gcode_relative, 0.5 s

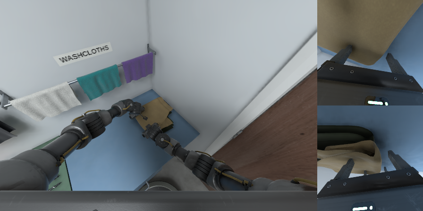R 538 72 846, 55 23 -80, -61 77 -19, 100. L 672 173 847, 42 10 -90, -60 77 -19, 101. Base. Head 0 50. Camera 126 0 1622, 64 0 -77, 0 -100 0

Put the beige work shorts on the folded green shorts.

T1 G91 G1 X3.9 Y-5.2 Z0.9 A-0.2 B0.1 C0.0 S84.6
T2 G91 G1 X3.6 Y-5.6 Z1.1 A-0.3 B0.2 C0.1 S85.4
